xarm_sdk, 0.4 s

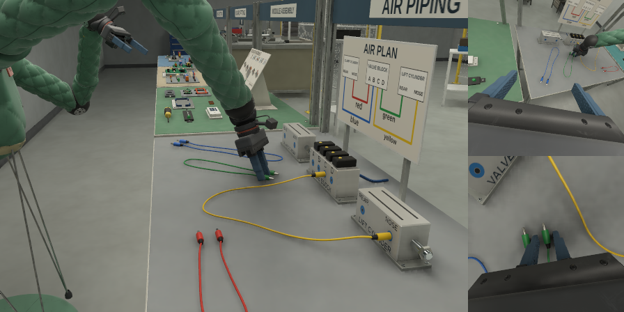R 720 -546 15, 20 -31 -93, -83 -55 0, 28. L 577 61 320, 53 -66 -53, -72 -69 13, 110. Camera 102 -1423 434, 48 81 -32, 86 -51 0
right.set_servo_cartesian([719.8, -546.3, 15.3, 179.8, -21.5, -56.3])
right.set_gripper_position(216)
left.set_servo_cartesian([577.2, 60.7, 319.5, 166.1, -56.7, -34.5])
left.set_gripper_position(850)

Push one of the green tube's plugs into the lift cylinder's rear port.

right.set_servo_cartesian([719.9, -546.7, 15.0, 179.6, -21.0, -56.2])
right.set_gripper_position(0)
left.set_servo_cartesian([577.3, 60.7, 319.4, 166.0, -56.8, -34.5])
